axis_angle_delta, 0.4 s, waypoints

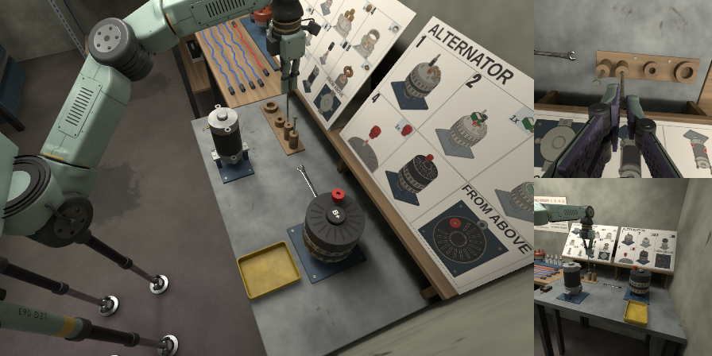R 817 170 221, 4 0 -100, -9 100 0, 7. Base. Camera 562 -398 679, 17 54 -82, 93 -35 -4

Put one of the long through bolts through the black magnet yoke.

position: -5.8 0.8 5.3; rotation: -0.15 -0.21 0.97 32.4; gripper: 0.0
base: 0.0 0.0 0.0
